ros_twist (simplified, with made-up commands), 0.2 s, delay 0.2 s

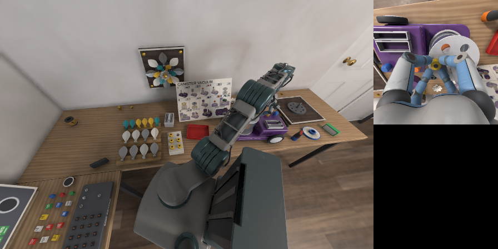R -252 -575 212, 0 0 -100, 92 -38 0, 29, tips 0 -24 157, 24 0 157, 0 24 157, -24 0 157. Base. Head -69 52. Camera -33 93 779, 22 -57 -79, -93 -36 0

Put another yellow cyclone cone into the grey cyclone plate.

twist: {linear: {x: 0.002, y: 0.000, z: 0.061}, angular: {x: 0.00, y: 0.00, z: 0.00}}
gripper: {position: 0.033}
thumb: {thumb_x: 0.000, thumb_y: 0.000, thumb_z: 0.000}
index: {index_x: 0.000, index_y: 0.000, index_z: 0.000}
middle: {middle_x: 0.000, middle_y: 0.000, middle_z: 0.000}
ring: {ring_x: 0.000, ring_y: 0.000, ring_z: 0.000}
cmd_vel: {linear: {x: 0.000, y: 0.000}, angular: {z: 0.00}}
head: {pan: 0.00, tilt: 0.00}
